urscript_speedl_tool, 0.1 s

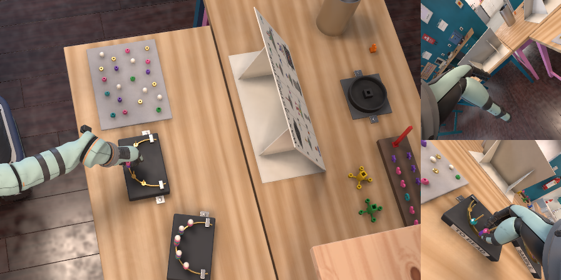R -54 1808 666, 0 100 0, 97 0 23, 10, tips 13 28 104, 20 50 105, 5 50 105. L -310 1559 1345, 0 100 0, -94 0 -34, 81, tips 13 10 103, 18 -89 104, 3 -90 105. Base. Camera 1874, 9 92 38, 100 -9 0

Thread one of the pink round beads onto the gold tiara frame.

speedl(in_tool([0.001, 0.000, 0.003, 0.00, 0.00, 0.00]), a=5) # right
rq_move(214) # right
set_thumb([0.000, -0.011, 0.001]) # right
set_index([0.002, 0.024, 0.002]) # right
set_middle([0.000, 0.023, 0.003]) # right
speedl(in_tool([0.000, 0.000, 0.000, 0.00, 0.00, 0.00]), a=5) # left
rq_move(0) # left
set_thumb([0.000, 0.000, 0.000]) # left
set_index([0.000, 0.000, 0.000]) # left
set_middle([0.000, 0.000, 0.000]) # left
set_base([0.000, 0.000, 0.00])
